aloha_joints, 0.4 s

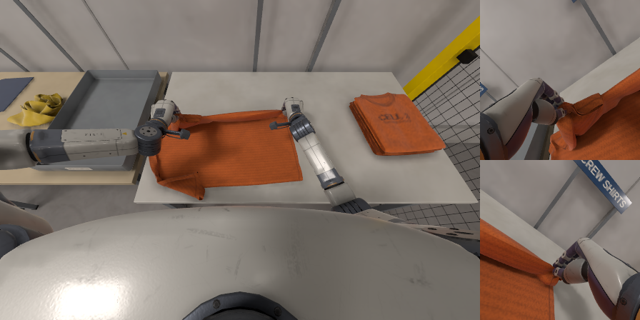R joints 16 20 -22 90 -14 -33 40, 672 -212 882, 57 0 -82, 82 0 57, 0, tips 16 40 125, 21 52 126, 5 49 126, -13 47 122, -28 49 110. L joints 76 62 -114 118 -19 -59 111, 575 258 957, 56 0 -83, -83 0 -56, 0, tips 14 -39 124, 21 -53 126, 3 -51 126, -12 -47 122, -28 -49 109. Torso joints 765. Base. Head 0 63. Camera 113 0 1456, 45 0 -89, 0 -100 0
[1.326, 1.076, -1.984, 2.062, -0.328, -1.037, 1.944, 0.00, 0.014, -0.039, 0.124, 0.021, -0.053, 0.126, 0.003, -0.051, 0.126, -0.012, -0.047, 0.122, -0.028, -0.049, 0.109, 0.271, 0.350, -0.387, 1.578, -0.248, -0.577, 0.705, 0.00, 0.016, 0.040, 0.125, 0.021, 0.052, 0.126, 0.005, 0.049, 0.126, -0.013, 0.047, 0.122, -0.028, 0.049, 0.110, 0.765, 0.000, 0.000, 0.000, 0.001, 1.101]

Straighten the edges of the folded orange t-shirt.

[1.195, 1.064, -2.043, 2.059, -0.550, -1.141, 2.078, 0.00, 0.020, -0.074, 0.105, 0.019, -0.030, 0.115, 0.005, -0.041, 0.120, -0.012, -0.047, 0.122, -0.028, -0.049, 0.109, 0.196, 0.315, -0.343, 1.582, -0.351, -0.496, 0.737, 0.00, 0.020, 0.077, 0.105, 0.019, 0.030, 0.116, 0.005, 0.037, 0.119, -0.013, 0.048, 0.122, -0.028, 0.050, 0.110, 0.766, 0.000, 0.000, 0.000, 0.000, 1.098]
